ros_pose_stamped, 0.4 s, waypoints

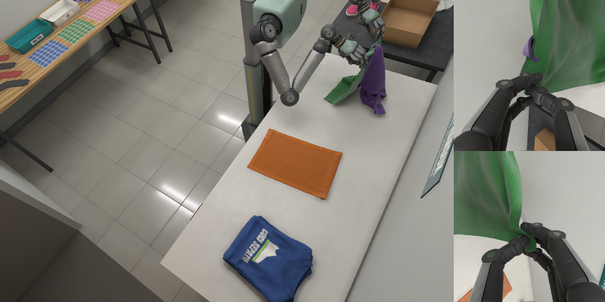R 548 -68 1158, 82 8 -57, 57 -3 82, 1, tips 0 -9 143, 23 -5 144, 0 9 149, -23 -7 141. L 546 167 1150, 75 -25 -62, -63 3 -78, 0, tips 0 5 143, 23 11 141, 0 -12 149, -23 7 141. Base. Camera 751 -1327 2266, -39 37 -84, 82 55 -14
right_pose: {position: {x: 0.5476, y: -0.0677, z: 1.1581}, orientation: {x: 0.621, y: 0.631, z: 0.358, w: 0.297}}
right_gripper: {position: 0.0005}
right_thumb: {thumb_x: 0.0000, thumb_y: -0.0088, thumb_z: 0.1427}
right_index: {index_x: 0.0230, index_y: -0.0049, index_z: 0.1440}
right_middle: {middle_x: 0.0000, middle_y: 0.0094, middle_z: 0.1488}
right_ring: {ring_x: -0.0230, ring_y: -0.0071, ring_z: 0.1412}
left_pose: {position: {x: 0.5456, y: 0.1674, z: 1.1505}, orientation: {x: -0.587, y: 0.681, z: -0.378, w: 0.223}}
left_gripper: {position: 0.0000}
left_thumb: {thumb_x: 0.0000, thumb_y: 0.0052, thumb_z: 0.1426}
left_index: {index_x: 0.0230, index_y: 0.0113, index_z: 0.1406}
left_middle: {middle_x: 0.0000, middle_y: -0.0124, middle_z: 0.1495}
left_ring: {ring_x: -0.0230, ring_y: 0.0074, ring_z: 0.1410}
base: {forward: 0.0000, left: 0.0000, turn_left: 0.000}

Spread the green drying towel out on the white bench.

right_pose: {position: {x: 0.5490, y: -0.0679, z: 1.1614}, orientation: {x: 0.617, y: 0.633, z: 0.362, w: 0.298}}
right_gripper: {position: 0.0000}
right_thumb: {thumb_x: 0.0000, thumb_y: 0.0089, thumb_z: 0.1322}
right_index: {index_x: 0.0230, index_y: -0.0121, index_z: 0.1399}
right_middle: {middle_x: 0.0000, middle_y: -0.0094, middle_z: 0.1403}
right_ring: {ring_x: -0.0230, ring_y: -0.0077, ring_z: 0.1410}
left_pose: {position: {x: 0.5460, y: 0.1673, z: 1.1544}, orientation: {x: -0.586, y: 0.682, z: -0.377, w: 0.225}}
left_thumb: {thumb_x: 0.0000, thumb_y: -0.0120, thumb_z: 0.1322}
left_index: {index_x: 0.0230, index_y: 0.0123, index_z: 0.1405}
left_middle: {middle_x: 0.0000, middle_y: 0.0094, middle_z: 0.1407}
left_ring: {ring_x: -0.0230, ring_y: 0.0072, ring_z: 0.1411}
base: {forward: 0.0001, left: 0.0001, turn_left: 0.000}
